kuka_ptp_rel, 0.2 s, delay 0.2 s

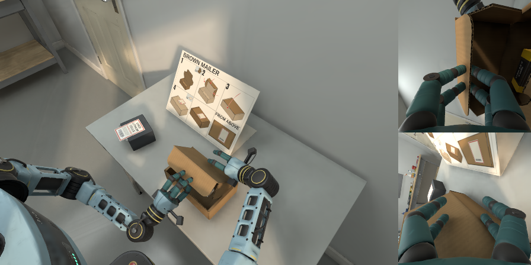R joints 57 22 -49 55 103 -67 81, 618 -43 106, 11 84 -53, 40 -53 -75, 62, tips 19 -39 131, 19 39 131, -19 39 131, -19 -39 131. L joints 26 14 -80 98 -81 -80 94, 476 -21 154, 95 0 31, 31 0 -95, 0, tips 18 9 130, 19 -4 127, -19 -4 128, -19 9 130. Torso joints 647. Base. Camera 259 -343 852, 42 47 -77, 71 -71 -5

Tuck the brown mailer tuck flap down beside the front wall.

R: PTP_REL {A1 -0.03, A2 0.05, A3 0.00, A4 0.11, A5 -0.01, A6 0.03, A7 0.05}
R: GRIP(62.3)
L: PTP_REL {A1 -0.61, A2 0.19, A3 0.91, A4 1.80, A5 2.85, A6 0.56, A7 -2.40}
L: GRIP(20.1)
L: SET_thumb({thumb_x 0.0, thumb_y 7.4, thumb_z 1.0})
L: SET_index({index_x 0.0, index_y -9.6, index_z 1.6})
L: SET_middle({middle_x 0.0, middle_y -10.6, middle_z 1.1})
L: SET_ring({ring_x 0.0, ring_y 8.2, ring_z 1.2})
